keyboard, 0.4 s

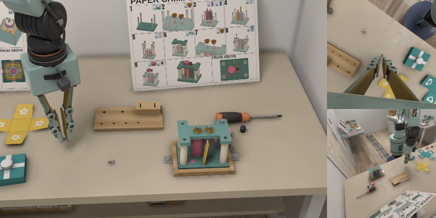R -274 802 888, 0 100 0, -89 -1 -45, 9. Base. Camera 869, 0 63 77, 100 0 0

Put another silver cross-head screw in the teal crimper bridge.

> d31 r11 s6 i5 j2 x9
